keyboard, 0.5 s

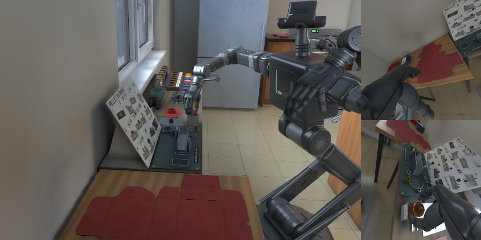R 78 556 1562, 0 100 0, -54 0 -84, 48, tips 15 15 124, 24 78 125, 7 79 125, -10 40 66, -21 39 60. L 365 295 866, 0 100 0, 96 0 28, 96, tips 15 12 123, 21 -106 124, 4 -106 125, -13 -107 122, -28 -104 102. Base. Camera 630, 1 36 93, 100 -2 0

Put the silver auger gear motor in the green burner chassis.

R> f2 w1 x11 thumb 0 5 0 index 0 -8 0 middle 0 -7 0
